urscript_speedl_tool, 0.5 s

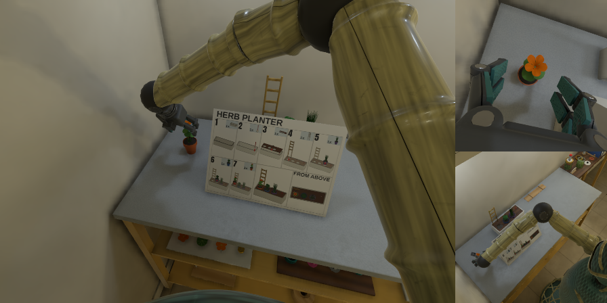R -167 509 672, 13 85 51, 97 0 -25, 84. Base. Head 13 43. Camera 666, 0 69 73, 100 0 0

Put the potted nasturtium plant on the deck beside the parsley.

speedl(in_tool([0.002, -0.001, 0.111, -0.01, 0.01, 0.02]), a=5)
rq_move(64)
set_base([0.000, 0.000, 0.000])
set_head([0.00, 0.00])
